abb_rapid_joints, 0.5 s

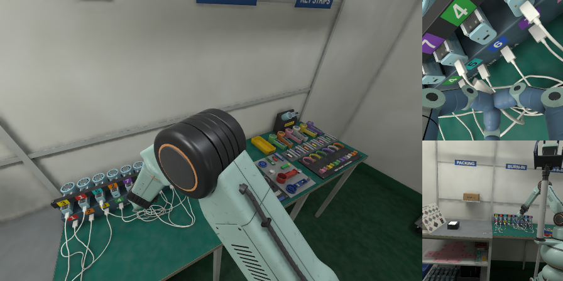R joints -25 31 108 68 -12 109, 565 238 116, 61 13 -78, -71 -34 -61, 0, tips 0 -6 131, 8 4 132, -8 4 133. Torso joints 266. Base. Camera 50 169 731, 71 -38 -59, -47 -88 0
MoveAbsJ [-25.3,31.0,107.7,68.4,-11.8,109.2], vmax, fine, tool0;
g_MoveTo 0.3;
Set_thumb [0.0,-6.3,130.8];
Set_index [8.3,4.0,132.5];
Set_middle [-8.0,4.0,132.6];
Set_torso [266.3];
Set_base [0.0,0.0,0.0];

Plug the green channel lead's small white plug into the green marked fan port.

MoveAbsJ [-26.7,35.9,102.8,83.7,-22.5,115.3], vmax, fine, tool0;
g_MoveTo 0.0;
Set_thumb [0.0,-1.6,127.7];
Set_index [-0.7,-0.9,125.3];
Set_middle [1.0,-0.9,125.4];
Set_base [0.0,-0.2,0.0];
